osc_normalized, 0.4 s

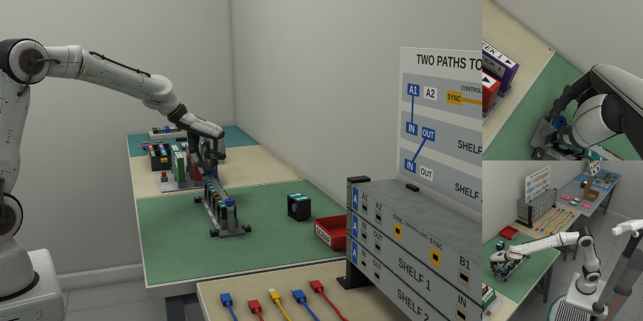R 682 211 102, 4 -1 -100, 98 -21 4, 0, tips 6 48 177, 37 76 178, 8 63 99, -14 59 89, -31 58 80. Base. Camera 120 -1240 530, 41 88 -25, 90 -43 -4

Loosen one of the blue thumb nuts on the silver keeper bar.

[0.000, 0.000, 0.000, 0.000, 0.000, 0.000, 0.82, 0.048, -0.067, 0.002, -0.047, 0.069, 0.000, 0.000, 0.000, 0.000, 0.000, 0.000, 0.000, 0.000, 0.000, 0.000, 0.000, 0.000, 0.000]
